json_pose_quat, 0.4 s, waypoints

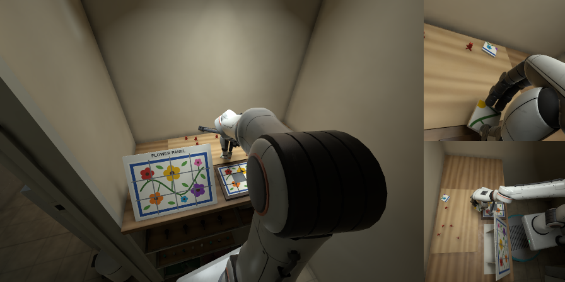R 561 -191 955, 2 1 -100, 75 -66 1, 34, tips 21 40 176, 33 94 177, 9 97 178, -14 61 80, -31 59 72. Base. Camera 20 122 1517, 72 -30 -62, -39 -92 0
{"arm": {"position": [0.561, -0.191, 0.955], "rotation": [0.001, -0.912, -0.410, -0.010], "gripper": 0.034, "thumb": [0.021, 0.040, 0.176], "index": [0.033, 0.094, 0.177], "middle": [0.009, 0.097, 0.178], "ring": [-0.014, 0.061, 0.080], "little": [-0.031, 0.059, 0.072]}, "base": [0.000, 0.000, 0.000]}

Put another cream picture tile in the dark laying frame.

{"arm": {"position": [0.492, -0.198, 0.947], "rotation": [0.000, -0.984, -0.176, -0.001], "gripper": 0.019, "thumb": [0.022, 0.047, 0.175], "index": [0.033, 0.092, 0.177], "middle": [0.009, 0.094, 0.177], "ring": [-0.015, 0.060, 0.080], "little": [-0.030, 0.059, 0.073]}}
